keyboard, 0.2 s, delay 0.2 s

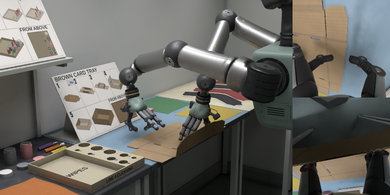R 202 623 1800, -13 99 10, -70 -2 -71, 126, tips 0 -76 145, 23 74 147, 0 74 147, -23 74 147. L -28 611 1825, 22 96 -15, -78 27 57, 36, tips 0 28 129, 23 -101 130, 0 -26 130, -23 -101 130. Base. Camera 646, 0 25 97, 100 1 0

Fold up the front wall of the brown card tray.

R> d5 r1 s4 L> d5 s3 B 5 0 0.0
